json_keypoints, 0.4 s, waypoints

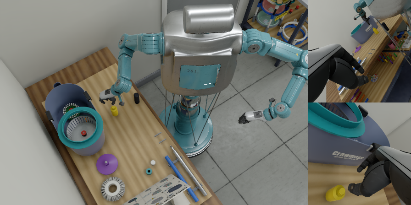R 144 -502 171, 0 -1 -100, -13 -99 1, 22, tips 15 21 124, 15 72 125, 7 44 74. L 300 241 208, 2 -34 -94, -7 94 -34, 2, tips 15 -34 124, 16 -59 125, 6 -44 74. Base. Camera 979 -224 1775, -46 -1 -89, 2 100 -2
{"right": {"points": [144.1, -500.6, 291.0, 147.2, -481.1, 170.8, 141.7, -522.7, 171.2], "thumb": [15.1, 20.9, 124.2], "index": [14.9, 72.0, 125.4], "middle": [6.6, 43.7, 74.4]}, "left": {"points": [298.0, 281.7, 321.4, 299.0, 251.8, 204.7, 300.6, 231.1, 212.1], "thumb": [15.0, -34.3, 124.3], "index": [15.7, -58.9, 125.3], "middle": [6.2, -43.7, 74.1]}, "base": [0.0, 0.0, 0.000]}

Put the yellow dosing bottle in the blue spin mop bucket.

{"right": {"points": [138.6, -482.3, 251.3, 141.9, -461.9, 131.2, 134.8, -503.6, 131.4], "thumb": [15.3, 20.9, 124.2], "index": [14.9, 71.8, 125.4]}, "left": {"points": [298.0, 281.6, 321.0, 299.0, 251.8, 204.3, 300.5, 230.8, 211.8], "thumb": [15.3, -34.7, 124.2], "index": [15.5, -59.3, 125.4], "middle": [6.2, -43.6, 73.7]}}
